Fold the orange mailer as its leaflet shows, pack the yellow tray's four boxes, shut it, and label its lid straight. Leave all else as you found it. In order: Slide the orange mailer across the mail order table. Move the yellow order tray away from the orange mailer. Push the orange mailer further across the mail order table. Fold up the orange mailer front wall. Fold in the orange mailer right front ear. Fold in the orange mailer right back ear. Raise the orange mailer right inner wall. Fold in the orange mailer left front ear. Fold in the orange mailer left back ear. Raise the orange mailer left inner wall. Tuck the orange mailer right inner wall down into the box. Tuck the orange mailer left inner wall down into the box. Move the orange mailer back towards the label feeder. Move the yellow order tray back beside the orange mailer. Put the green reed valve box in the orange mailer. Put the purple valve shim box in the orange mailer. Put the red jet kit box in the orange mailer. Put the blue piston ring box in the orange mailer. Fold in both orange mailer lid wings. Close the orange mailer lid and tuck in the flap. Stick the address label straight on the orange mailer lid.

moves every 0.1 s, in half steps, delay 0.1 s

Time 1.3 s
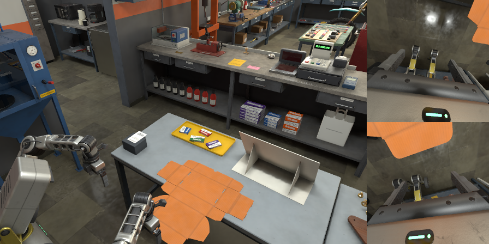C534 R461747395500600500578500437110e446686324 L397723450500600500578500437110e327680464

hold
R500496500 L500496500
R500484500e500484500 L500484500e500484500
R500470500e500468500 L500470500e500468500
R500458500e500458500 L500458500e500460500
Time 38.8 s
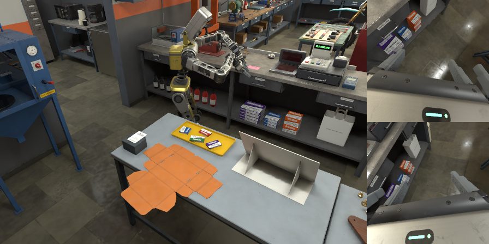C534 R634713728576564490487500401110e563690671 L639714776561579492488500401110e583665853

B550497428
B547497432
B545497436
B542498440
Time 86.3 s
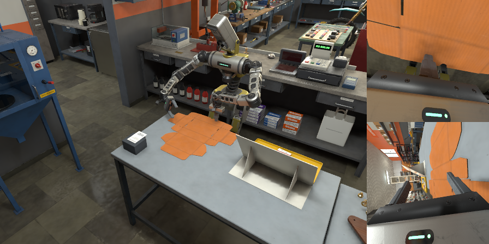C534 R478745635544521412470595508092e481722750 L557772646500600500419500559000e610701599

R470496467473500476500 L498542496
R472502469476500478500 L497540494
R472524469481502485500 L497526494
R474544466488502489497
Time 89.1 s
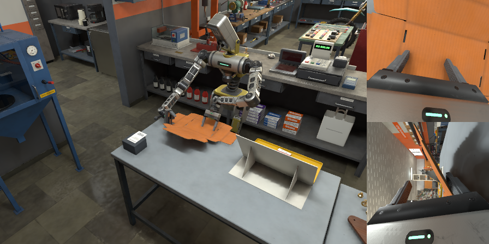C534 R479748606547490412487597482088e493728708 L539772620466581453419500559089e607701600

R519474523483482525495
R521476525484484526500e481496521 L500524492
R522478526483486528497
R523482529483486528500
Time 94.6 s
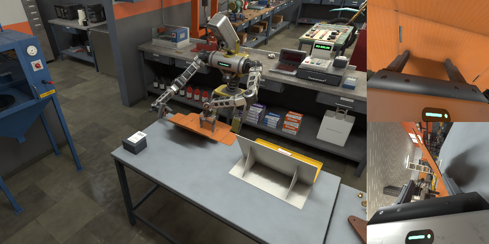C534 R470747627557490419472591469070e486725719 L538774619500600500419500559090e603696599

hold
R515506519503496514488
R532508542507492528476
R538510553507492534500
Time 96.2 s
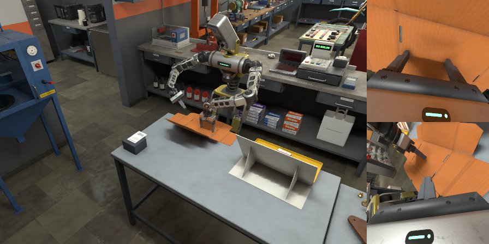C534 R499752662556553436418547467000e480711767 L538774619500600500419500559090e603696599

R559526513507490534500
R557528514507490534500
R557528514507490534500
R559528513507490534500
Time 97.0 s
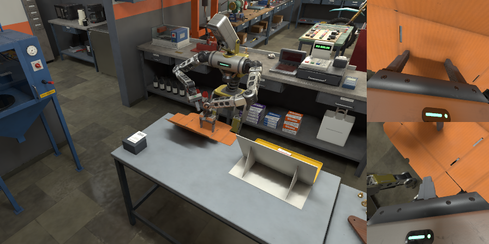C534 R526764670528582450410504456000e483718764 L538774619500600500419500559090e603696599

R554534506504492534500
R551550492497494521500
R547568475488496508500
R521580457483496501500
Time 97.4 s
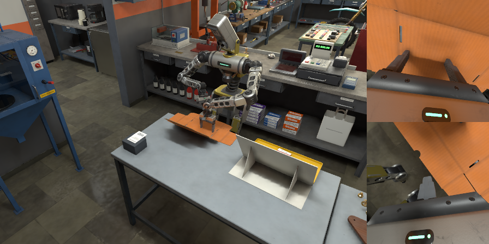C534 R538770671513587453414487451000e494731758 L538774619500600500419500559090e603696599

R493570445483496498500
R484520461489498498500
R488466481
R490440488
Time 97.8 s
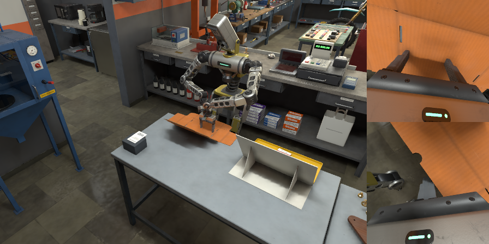C534 R541784662514581443415480451000e498735756 L537773619500600500419500559090e603696599

R488436484 L504524498501500499500
R479422470501506496500
R467412453501512490500
R461432448502516489500
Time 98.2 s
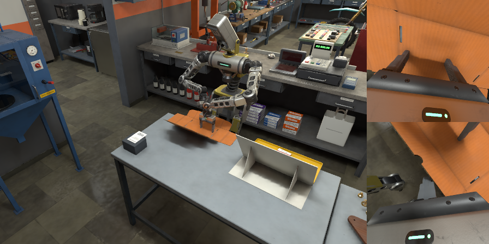C534 R540773660514581443415481452000e495734752 L537773619500600500419500558090e603696599

R459460447502516489500
R459480447502516489500
R458494445501518487500
R458512445501520487500
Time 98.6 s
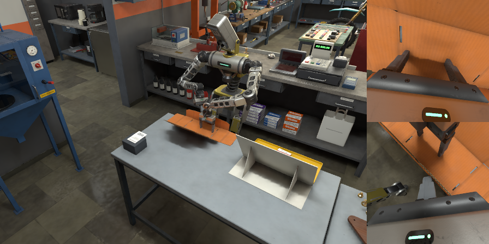C534 R531761649515582444408491462000e493734742 L537773618499600500418500558090e603696599

R463520455501520487500
R484504485502524486500
R506484517504526484500
R520482534504528484500
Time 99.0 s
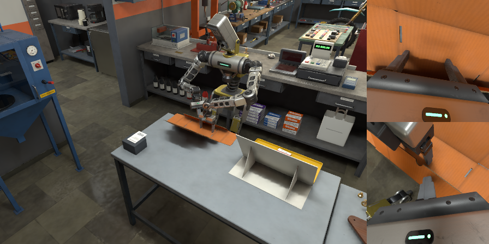C534 R526763641515581443403502477000e494736738 L537774618499600500418500558090e603696599

R524490539505528483500
R526502540506526481500
R527510538506526481500
R526520537505526483500
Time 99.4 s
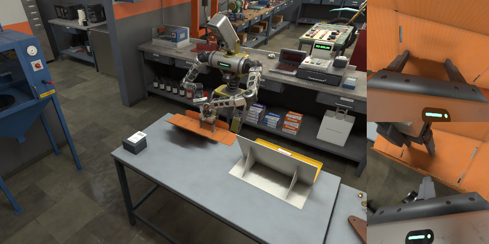C534 R532760649514581443401515497000e499739745 L537774618499600500418500558090e603696599

R521526536505526483500
R499522531505524483500
R474510525504522484500
R464506524504522484500
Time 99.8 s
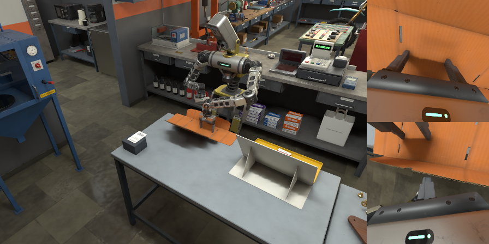C534 R535765657514581443405528517000e506740754 L537774618499600500418500558090e603696599

R463506526504522484500e486476542
R463506526504522484500
R466504523504520484500
R479504514
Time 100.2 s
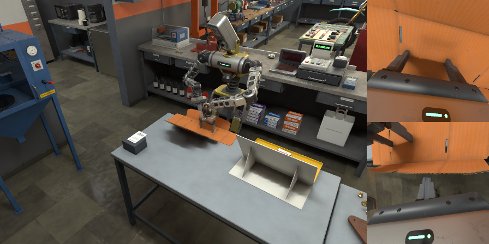C534 R527766663514581443414538533000e503735764 L537774618499600500418500558090e603696599

R492502503503504497500
hold
R500500497500500500500
R500502497
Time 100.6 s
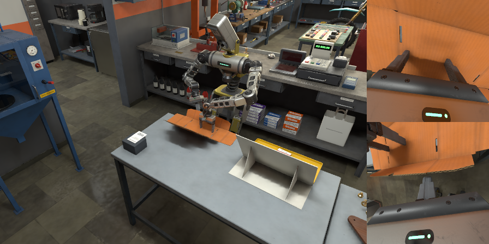C534 R524766665514581443417541538000e503734766 L537774618499600500418500558090e603696599

hold
R494502500501500499500
R471506511504504490500
R442512523508510480500
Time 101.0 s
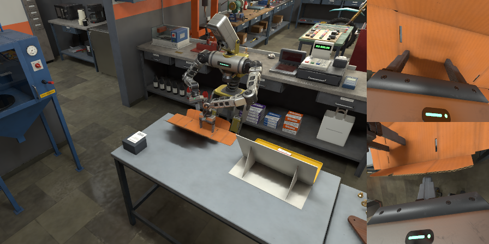C534 R524766666514581443418542538000e503734766 L537774618499600500418500558090e603696599

R431514529510512477500
R432510522510510477500
R439496493511504483500
R451480461511496488500
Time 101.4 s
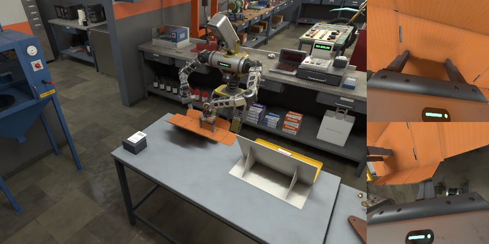C534 R511768671523581447428551547000e495725772 L537774618499600500418500558090e603696599

R472476439512492490500
R490478431512490492500
R512484430515490495500
R534492436515492498500
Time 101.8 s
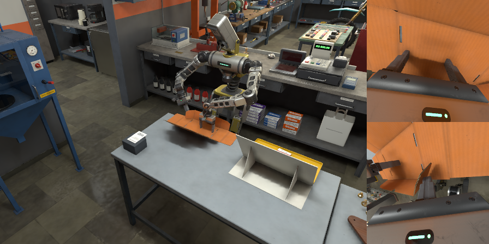C534 R504763658533584457430552548000e488728755 L537774618499600500418500558090e603696599

R556500454516492501500
R568508476516494501500
R571522497517494502500
R557528509514496502500
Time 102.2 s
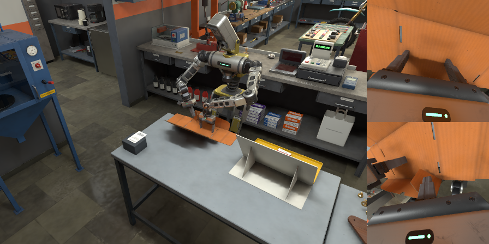C534 R515763650535588468427547550000e490732737 L537774618499600500418500558090e603696599

R500504500500500500500
R442478493486504498500
R415480510479508497500
R415492531480510498500
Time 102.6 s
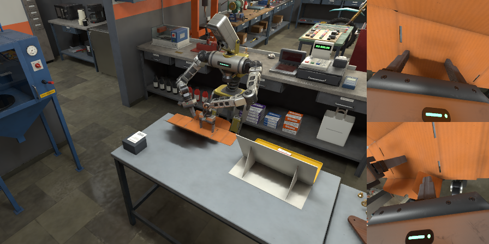C534 R513763651535588467427548550000e490732737 L537774618499600500418500558090e603696599

R412496520483506495500
R408496497487504491500
R407498483491502489500
R411500476491502489500
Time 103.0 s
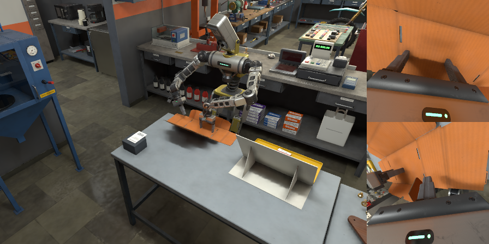C534 R494762654537581455432557547000e486727749 L537774618499600500418500558090e603696599

R418506463491502489500
R424514450490502491500
R433520437488502489500
R437524432491504489500
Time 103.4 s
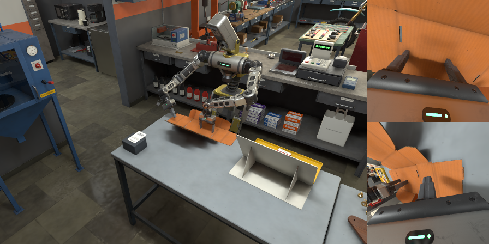C534 R476763645544574449438566542000e484726740 L537774618499600500418500558090e603696599

R442524433492504490500
R448522436491502492500
R478522447494502495500
R517520464
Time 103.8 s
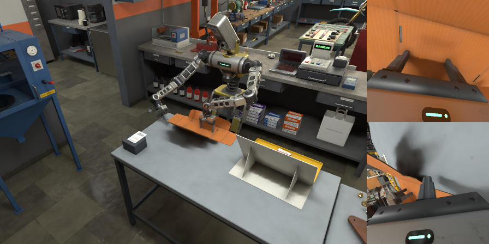C534 R465768631548566443444574538000e483723720 L537774618499600500418500558090e603696599

R536520473
R541518475
R538502491
R532476513
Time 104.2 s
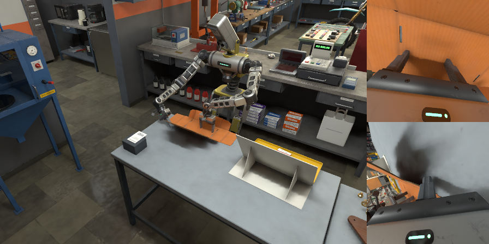C534 R472771626548566443445574539000e486725715 L537773618499600500418500558090e603696599

R535460521
R542456519
R550464513503500506500
R557474506505502513500
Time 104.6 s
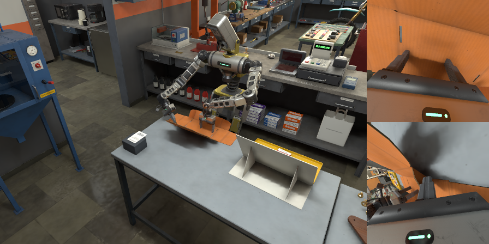C534 R481762630547567443444573539000e487728725 L537774618499600500418500558090e603696599

R559488492508504518500
R558498477510504522500
R552512466510504525500
R543522458510504525500
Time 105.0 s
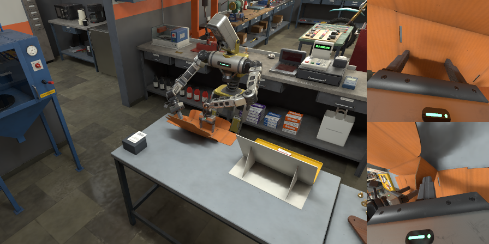C534 R494760627534577446435561545000e488730728 L537774618499600500418500558090e603696599

R529536453511504524500
R518544454511502521500
R499516489503500506500
R483470536492498482500
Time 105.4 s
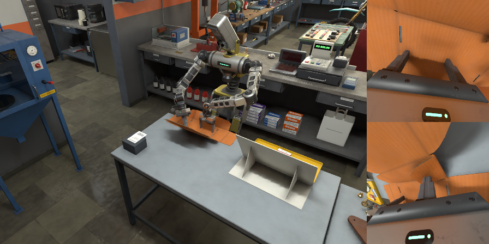C534 R500767619520585451427546550000e492731717 L537774618499600500418500558090e603696599

R462458557487496469500
R444472549487492467500
R439488555492494473500
R447496573495498487500
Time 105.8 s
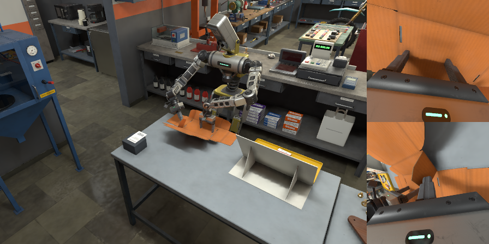C534 R490760630538574445437565543000e488730728 L537774618499600500418500558090e603696599

R454500586496500496500
R456502587
R460506588499500499500
R467510589
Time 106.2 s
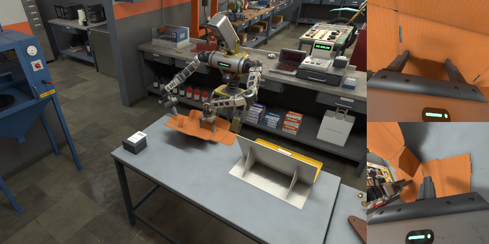C534 R480759649541571443439568541000e485727744 L537774618499600500418500558090e603696599

R474516590500502497500
R477518593498502496500
R480520593
R480520590499500499500
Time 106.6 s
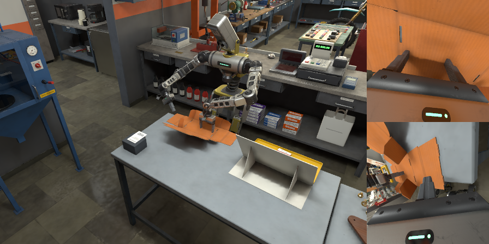C534 R475762670542570441441570541000e487723763 L537774618499600500418500558090e603696599

R484514562
R493506523
R499502501
hold
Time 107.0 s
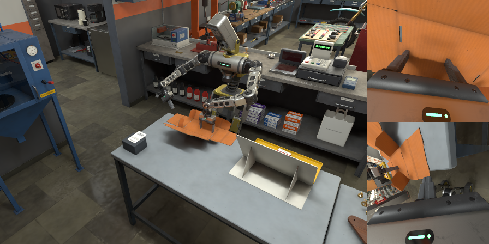C534 R472764681542569441441570540000e489719773 L537774618499600500418500558090e603696599

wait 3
R499502499
hold
hold
R503544497
R512584492
R532590477
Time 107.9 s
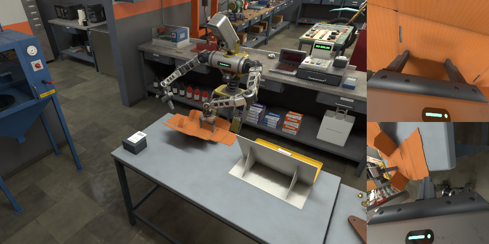C534 R473768681542569441441570541000e490720772 L537774618499600500418500558090e603696599

R544568467
R536518473
R518464486
R509432490
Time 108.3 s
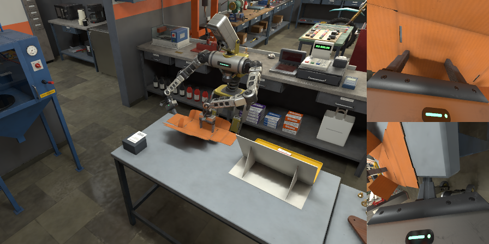C534 R480782676542569441442570540000e495727767 L537774618499600500418500558090e603696599

R511418485
R516416479
R521420474
R527426470
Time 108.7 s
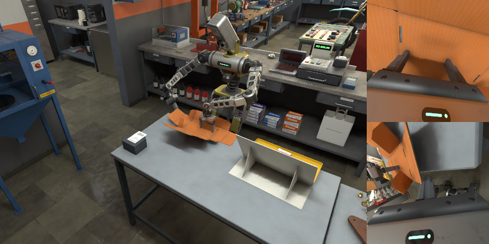C534 R483764673542569441441570541000e491722770 L537774618499600500418500558090e603696599

R535430467
R545438465
R552446461
R558458458
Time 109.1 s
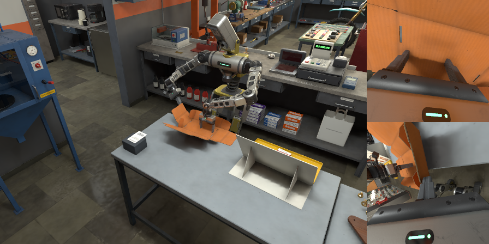C534 R491749667541569441441570541000e487720768 L537774618499600500418500558090e603696599

R562466453
R566478452
R567488450
R569500452
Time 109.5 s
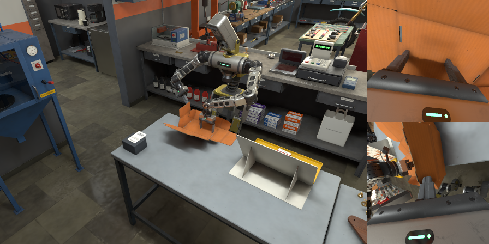C534 R505741657542569441441570541000e485724758 L537774618499600500418500558090e603696599

R558508458
R505502494
R448492534
R419500553
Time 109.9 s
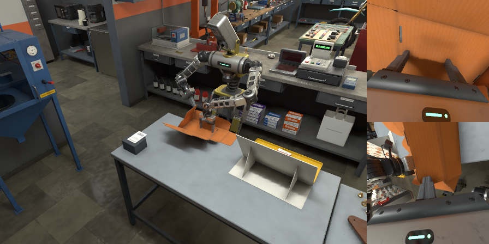C534 R514741650542569441441570541000e487728750 L537774618499600500418500558090e603696599

R418516555
R422532550e506474559
R427548547
R434562543
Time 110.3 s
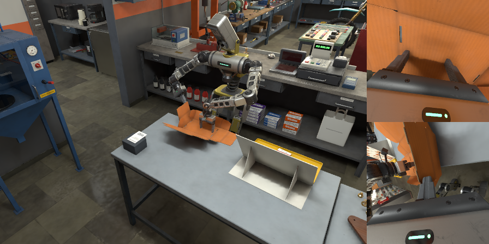C534 R499742661542569441441570541000e485720764 L537774618499600500418500558090e603696599

R444566535
R467544519
R490516505
R499502499
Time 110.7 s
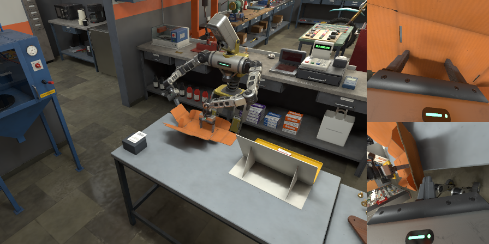C534 R486755670542569441442571540000e488719770 L537774618499600500418500558090e603696599

hold
hold
hold
R526500531510498509510
R551494560521496516521
